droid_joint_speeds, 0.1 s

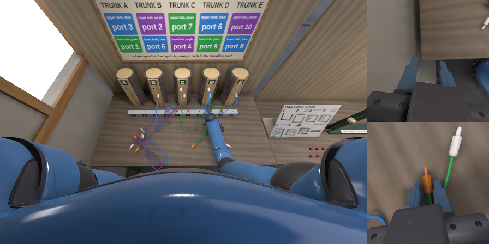R joints -6 8 74 -27 -95 115, 443 -280 869, -15 -47 -87, -95 32 -1, 23. L joints 87 -5 131 31 -107 -90, 207 548 1098, 50 22 -84, -20 -91 -35, 36. Torso joints 831. Base. Head 0 62. Camera 94 0 1738, 47 0 -88, 0 -100 0

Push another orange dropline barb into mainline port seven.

[0.00, 0.00, 0.00, 0.00, 0.00, 0.00, 1.00, 0.00, 0.00, 0.00, 0.00, 0.00, 0.00, 0.61, 0.000, 0.000, 0.000, 0.00, 0.00, 0.00]
